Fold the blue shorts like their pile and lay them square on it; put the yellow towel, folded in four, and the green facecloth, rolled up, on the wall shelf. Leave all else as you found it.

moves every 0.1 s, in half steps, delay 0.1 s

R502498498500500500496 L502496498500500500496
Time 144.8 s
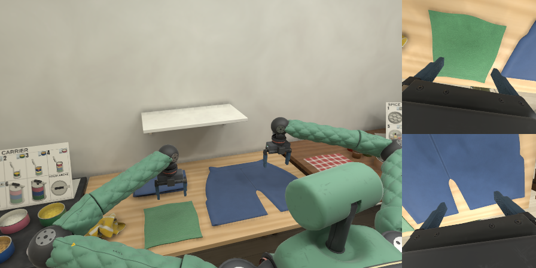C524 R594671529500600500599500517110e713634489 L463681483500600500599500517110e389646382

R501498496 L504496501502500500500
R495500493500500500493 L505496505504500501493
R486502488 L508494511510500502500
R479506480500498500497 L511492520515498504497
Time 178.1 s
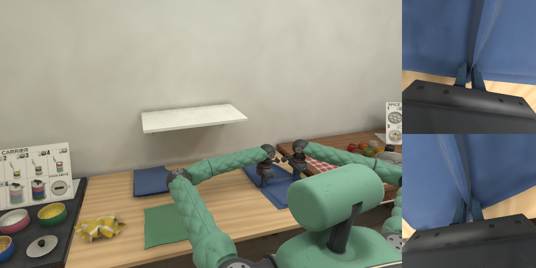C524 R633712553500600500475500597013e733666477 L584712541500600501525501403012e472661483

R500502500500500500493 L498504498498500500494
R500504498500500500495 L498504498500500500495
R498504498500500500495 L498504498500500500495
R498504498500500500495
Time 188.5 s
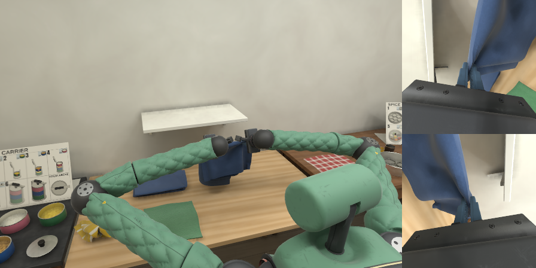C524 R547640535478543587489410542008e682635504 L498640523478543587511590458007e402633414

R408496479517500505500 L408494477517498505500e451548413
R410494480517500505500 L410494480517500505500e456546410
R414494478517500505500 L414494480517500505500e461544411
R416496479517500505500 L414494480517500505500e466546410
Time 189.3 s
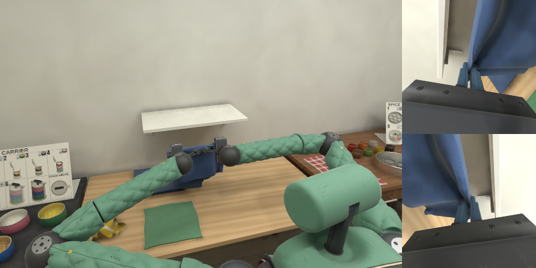C524 R512639528476522594494403521008e649632509 L463639515476522595505598479007e389648380

R426496480515500504500e415496499 L426494482514500504500
R428496482514498504500 L428494482514500502500
R434494483514498504500 L434494483514500502500
R440494484514500504500 L438494484514500504500
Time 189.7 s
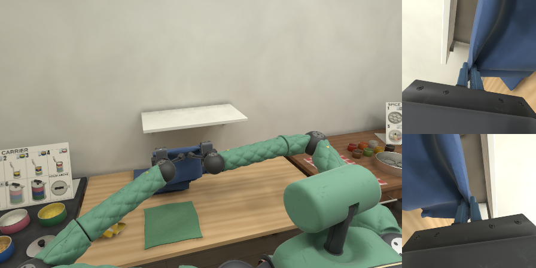C524 R496639524475512596497401512007e632630509 L447639511476512596503599488007e386655362

R444494485512500502500 L442494485514500504500
R446496485510500502500e436502492 L443496487512500502500
R451494488510500504500e441500491 L449494488510500502500
R456494487510500504500e443498489 L455494489510500504500
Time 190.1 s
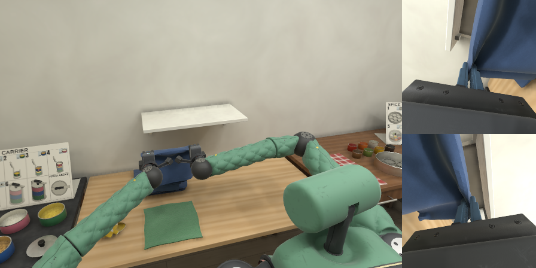C524 R483639521475504597499400504007e618630507 L434639509476504597501600497006e386659350

R461496490508500501500e449502490 L461494488508500503500
R467496491508500501500 L467496491508500501500
R475496492506500503500 L473494492506498501500
R479496493506500503500 L479494495506498501500
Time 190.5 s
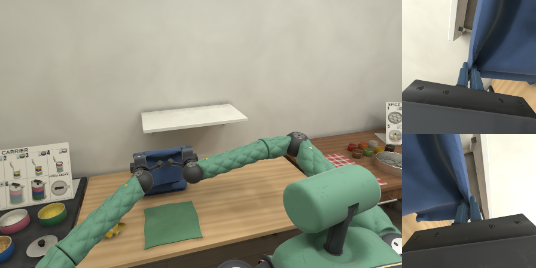C524 R475639519475499597500400499007e609629505 L426639507476498597500600502006e387661342

R486496496 L487494494
R494496497 L493496495
R499496496 L499494496502500502500
hold
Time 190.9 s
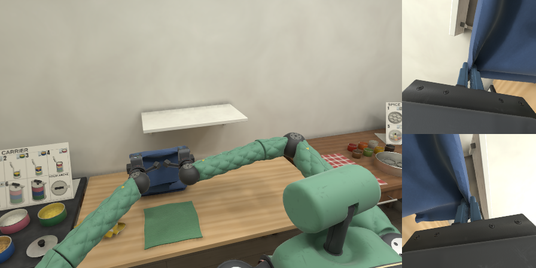C524 R472638519475497597501400497007e605629504 L423639506475496597499600503006e387662339

hold
hold
hold
R504496499
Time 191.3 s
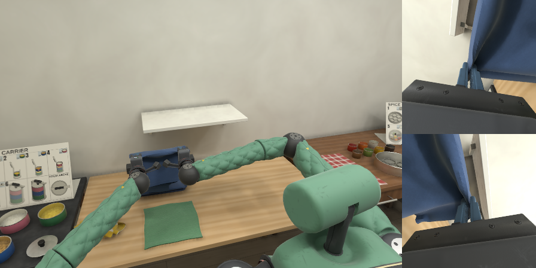C524 R472639519475497597501400497007e605629504 L423639506475496597499600504006e387662339

R506496499 L506494499
R508496499
hold
L502494498
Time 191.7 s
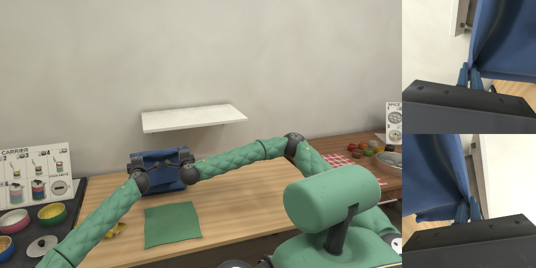C524 R473639519475497597501400497007e606629504 L424638506475496597499600504006e387662340

hold
hold
hold
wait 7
R502496502502500500500 L502496502
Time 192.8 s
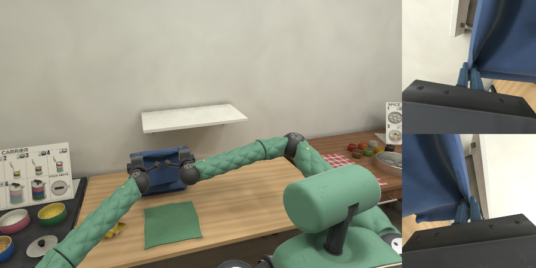C524 R473639519475497597501400497007e606629504 L424638506475496597499600504006e387662340

R501498506 L501498508
R497500516 L497500516502500500500
R496502524502500500500 L496500524
R495504532 L493502531504500501500
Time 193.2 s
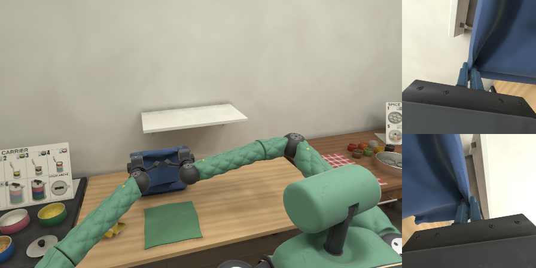C524 R472639522475496597501400496007e606630505 L423639509475496597499600504006e387661343

R494504538504500501500e492510501 L494502538
R493504541e492510501 L491504541
R493502543504500501500e490514500 L493502543504500501500
R493504545e491522503 L491504545
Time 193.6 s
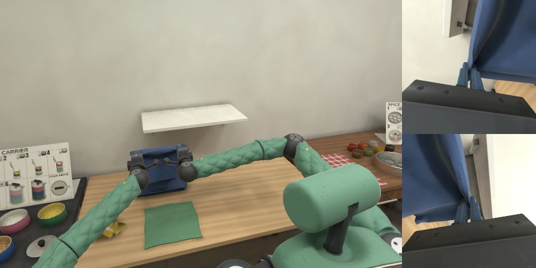C524 R469641531475494597501400495007e606631505 L420641518475494597499600506006e386660350

R491504545e488516500 L491504545
R491502545502500502500 L491502545
R491502541 L491502541e503490545
R493500541 L491498541
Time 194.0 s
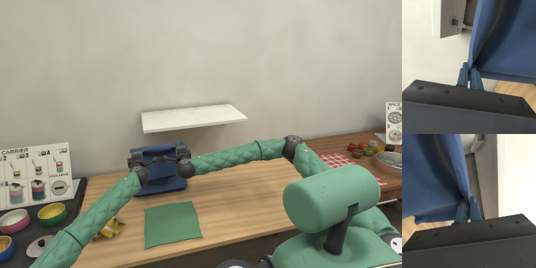C524 R467643541475494597502400494007e605634505 L418643528475494597499600506006e386659358

R493500541 L491496541
R491500545 L493500545
R490500549502500500500e482514497 L490500549
R490498551 L488498553502500500500
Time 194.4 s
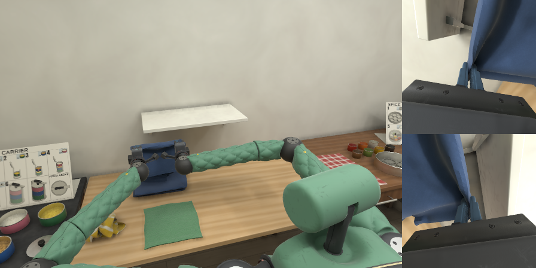C524 R464644551475493597502400494007e604635505 L416643538475494597499600506006e386658367

R490498553 L488498553
R489500557 L489496555
R491500557e474516496 L489498557
R491498557 L489498557
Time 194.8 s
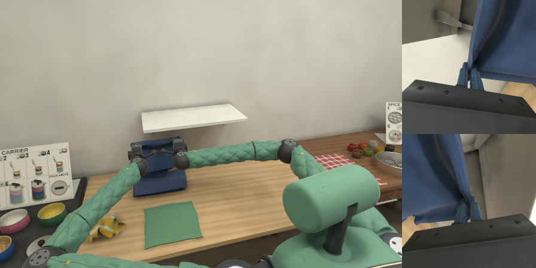C524 R461644561475493597502400493007e602637505 L413644548476493597499600507006e387657374

R490496553 L489498555
R488498553 L488496553e513494559
R490498553 L490496553
R492498549 L490494549
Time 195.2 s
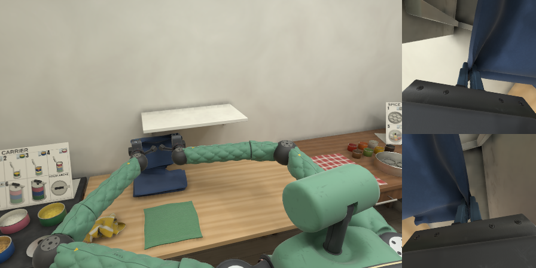C524 R458645573475493597502400493007e599639504 L409645560476493597499600507006e389656384

R493496545e463520492 L491498547
R492498539e463516490 L491498541
R492496535 L493496533
R495496530 L496494528
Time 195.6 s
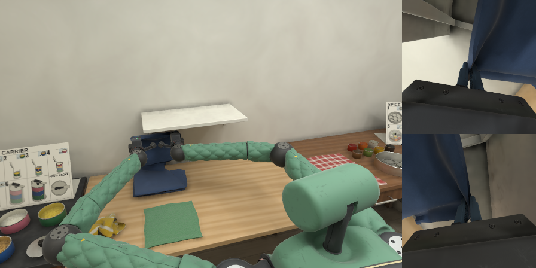C524 R456646584475493597502400493007e594641503 L407645571476493597499600507006e391655394

R498496524 L496494524
R499496516 L497494516
R501496508 L500494510
R502494502
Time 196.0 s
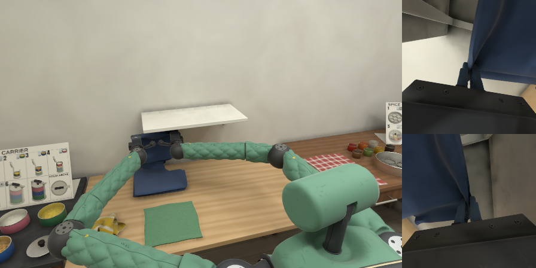C524 R455646588475493597502400493007e592642502 L406645575476493597499600507006e393655398

hold
hold
hold
hold
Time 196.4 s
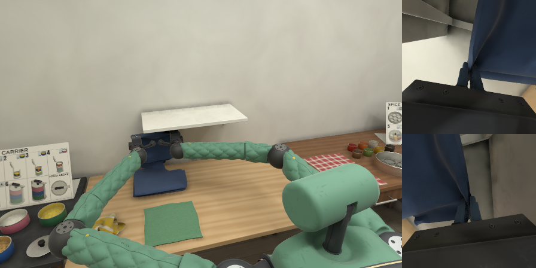C524 R455645588475493597502400493007e592642502 L406645575476493597499600507006e393655398

hold
hold
hold
hold
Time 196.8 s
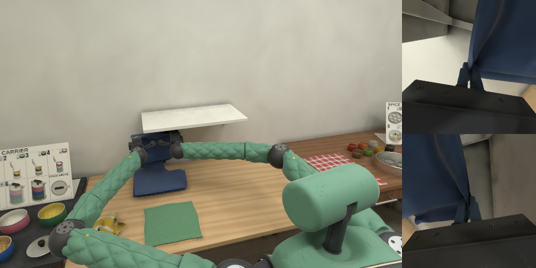C524 R455645588475493597502400493007e592642502 L406645576476493597499600507006e393655398

hold
hold
hold
hold
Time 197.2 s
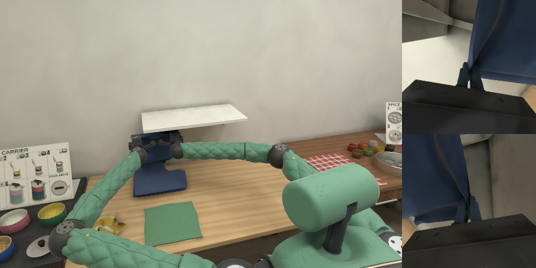C524 R455645588475493597502400493007e592642502 L406645575476493597499600507006e393655398

hold
hold
hold
hold
hold
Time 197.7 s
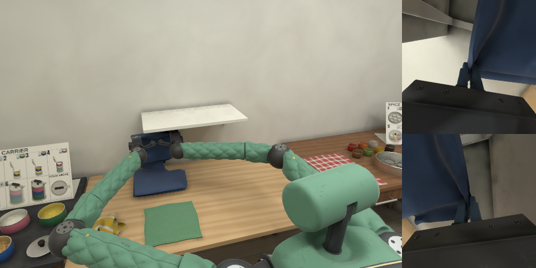C524 R455645588475493597502400493007e592642502 L406645575476493597499600507006e393655398

hold
hold
R502496502 L502494500
R498496510
R497498518 L499496504
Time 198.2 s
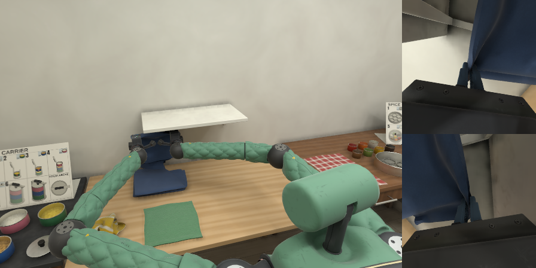C524 R455645588475493597502400493007e591642502 L406645576476493597499600507006e393655398

R496500524 L499498504
R496500526 L501498506
R496500526 L501498506
R497500520 L501498504
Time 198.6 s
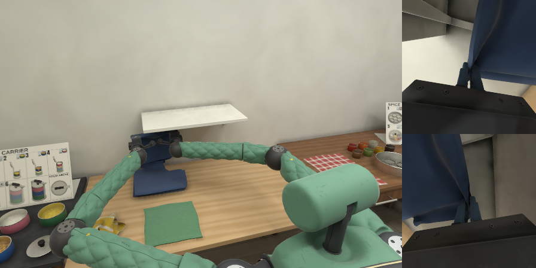C524 R453646593475493597502400493007e588644501 L405646577475493597499600507006e393655400

R498502512e466514486 L502500500
R502504500500500500500e475514490 L505504497
R506508489e485520496 L506508491
R509520481498500500500e492524499 L507516483498500500500
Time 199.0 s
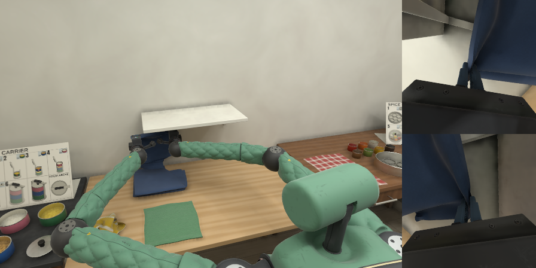C524 R452648596475493597502400494007e587645501 L405648578475493597499600507006e393656400

R510524477496500499500 L505520479
R511526471 L506522477498500500500
R511526471496500499500 L508524477496500499500
R511526471 L508524475496500499500
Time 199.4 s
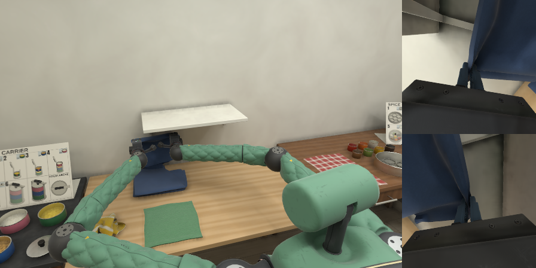C524 R453653592475495597501400496007e589646502 L406652574475495597499600505006e392658397

R511526469496502499500 L508524473496500499500
R512528465496502499500 L509524471496500499500
R512526463496500499500 L509524469496500499500
R512526461496500499500e502516502 L509526469496500499500e498504486
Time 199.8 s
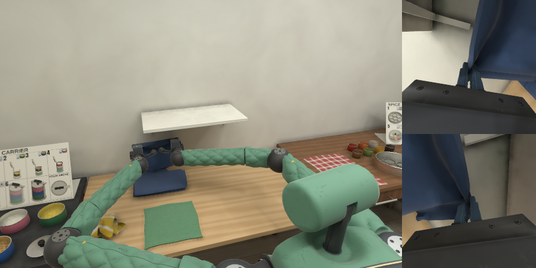C524 R455659586475499597500400499007e592648504 L407658569475499597500600502006e391659393

R512526463496500499500 L509524469496500499500
R511522467496500499500 L509520471496500499500
R511520471496500499500 L508520475
R508512477 L507512481498500500500
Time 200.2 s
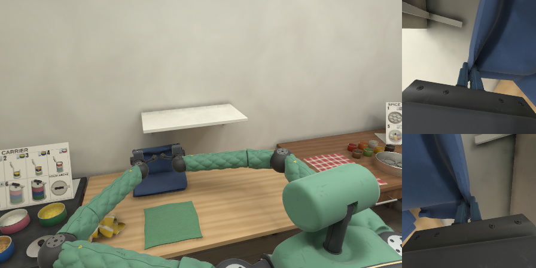C524 R457665579475502597500400502007e596650505 L409664563475502597501600498006e389659387

R504508485498500500500 L504506486
R503502492 L503500492
hold
hold
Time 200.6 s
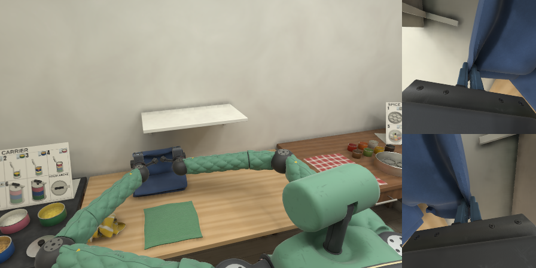C524 R458668575475503597499400503007e597651506 L410667560475503597501600497006e389660385

hold
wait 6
R505500493498500500500 L503500494498500500500
R506506485 L504506488
R508514475496500499500 L507512479496500499500
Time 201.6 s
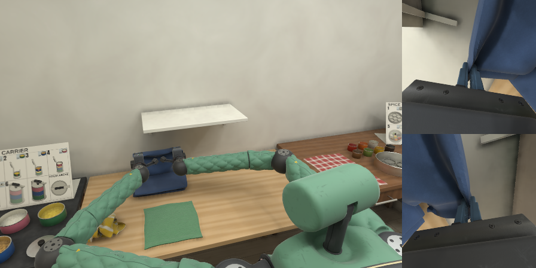C524 R458669575475504597499400504007e597651506 L410668560476504597501600496006e389660385

R509522467494500499500 L509522471494498499500
R512526461492502499500e496516499 L510528465492498499500
R513530457492502497500e494516499 L510532463492500499500
R513534454492500497500e500518500 L511536459490500498500
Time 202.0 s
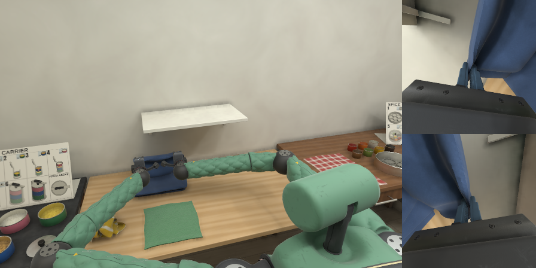C524 R460674568475509596498400509007e599653506 L411673554475508596502600492006e388661381

R514536452490500498500 L511536459490500496500e497504481
R513532456490500498500 L510534461490500496500
R511528459490500498500 L512528465490500498500
R512532465490500498500 L509532467490500498500
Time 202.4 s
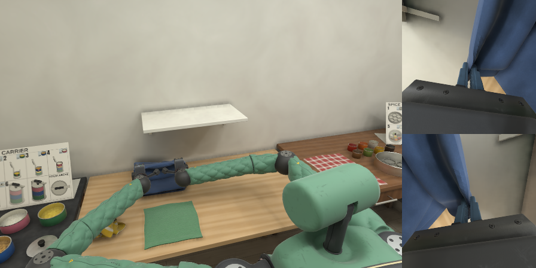C524 R462681559475515596496401515007e601654507 L413681546475515596504599485006e387661375

R509528467490500498500 L509528469490500498500
R509528467488500496500 L509528467488500498500
R510530465488500496500 L510530465488500496500
R512530465488502496500 L510530465488500496500
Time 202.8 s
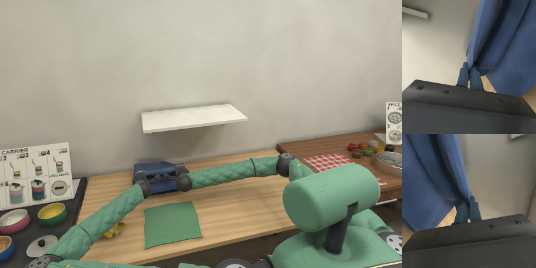C524 R464689551476524594494403524007e603658508 L415689539476524594506597477006e386662369

R511530467488500498500 L509530467488500498500
R509528469486500498500 L509526469488500498500
R508526473488500498500 L509524471488500498500
R506520475490500496500 L508520475488500496500
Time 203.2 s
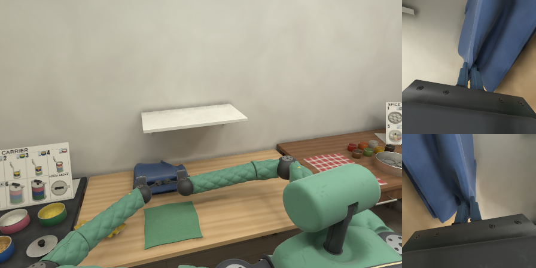C524 R466695546476532592492405531007e604662508 L417695533476531592508595470006e386662365

R507518479492500497500 L505518479490500496500
R506512485494500499500e490508498 L504512485494500499500
R504506488496500499500 L506506491496500499500e503500507
R503500494 L503500494e502496511
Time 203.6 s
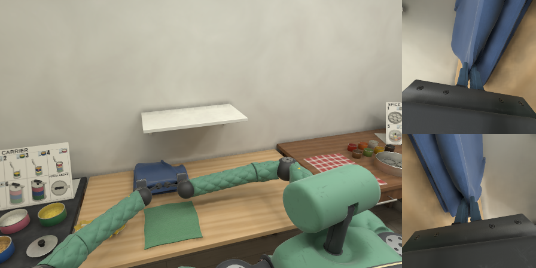C524 R467699542477537590491407536007e604663508 L418699530477537590509593465006e386663363

R503496496498500500500
hold
hold
hold
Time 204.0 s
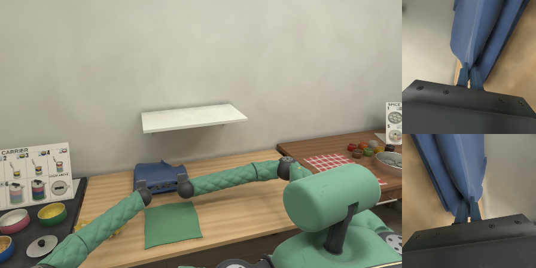C524 R467700542477538590490407537007e604663508 L418699529477537590510593464006e386662363

R501496494 L501496494
R500498490 L501498492
R500500488 L500500488
R500500490500500500505 L500500490500500502506
L499498492
